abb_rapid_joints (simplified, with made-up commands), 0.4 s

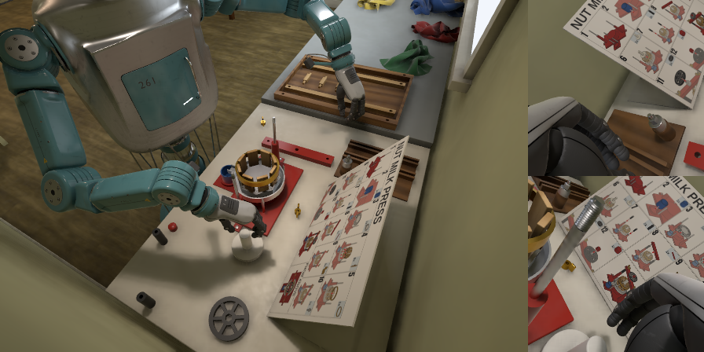R joints 51 21 -41 89 45 -72 -2, 567 -91 883, 0 0 -100, 74 67 0, 41, tips 15 19 124, 21 75 126, 4 75 125. L joints 51 70 -48 107 61 -58 26, 518 362 934, 0 0 -100, -98 17 0, 12, tips 15 -34 125, 21 -60 125, 4 -61 126. Torso joints 302. Base. Camera 862 -243 1482, -49 39 -78, 68 73 -6
T_ROB_R: MoveAbsJ [50.9,21.0,-41.4,88.7,44.6,-72.0,-2.2], v10, fine, tool0;
T_ROB_R: g_MoveTo 41.2;
T_ROB_R: Set_thumb [14.8,18.5,124.0];
T_ROB_R: Set_index [21.0,74.7,125.5];
T_ROB_R: Set_middle [3.9,74.6,125.4];
T_ROB_L: MoveAbsJ [51.3,70.1,-47.9,107.4,60.6,-58.0,25.6], v10, fine, tool0;
T_ROB_L: g_MoveTo 12.0;
T_ROB_L: Set_thumb [14.5,-33.6,124.9];
T_ROB_L: Set_index [20.7,-60.4,125.3];
T_ROB_L: Set_middle [4.1,-60.6,125.6];
Set_torso [302.0];
Set_base [0.0,0.0,0.0];

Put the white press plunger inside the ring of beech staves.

T_ROB_R: MoveAbsJ [50.1,20.9,-41.6,88.3,44.2,-71.0,-2.4], v20, fine, tool0;
T_ROB_R: g_MoveTo 41.1;
T_ROB_R: Set_thumb [14.9,18.4,124.1];
T_ROB_R: Set_index [20.9,75.2,125.5];
T_ROB_R: Set_middle [3.9,75.0,125.3];
T_ROB_L: g_MoveTo 12.3;
T_ROB_L: Set_thumb [14.6,-33.3,124.9];
T_ROB_L: Set_index [20.7,-60.5,125.3];
T_ROB_L: Set_middle [4.2,-60.7,125.6];
Set_base [0.0,0.1,0.0];
